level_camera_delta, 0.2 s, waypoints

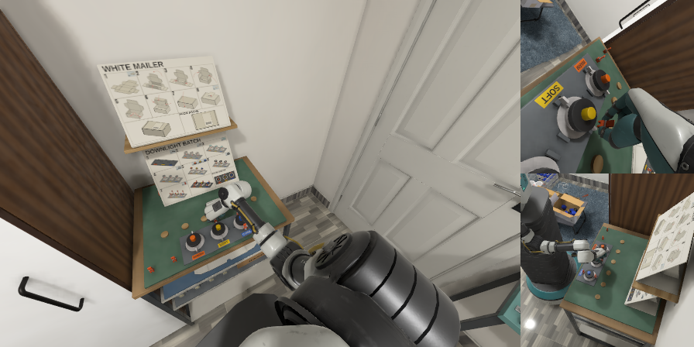R -205 685 446, -21 94 27, -87 -6 -48, 0, tips 16 37 124, 17 58 125, 7 45 63, -10 42 56, -22 42 51. Base. Head -43 42. Camera 753, 0 67 74, 100 0 0

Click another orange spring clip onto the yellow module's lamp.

R500504500500500500500t504526489i504474487m500500500r500500500l501500500 B500500500
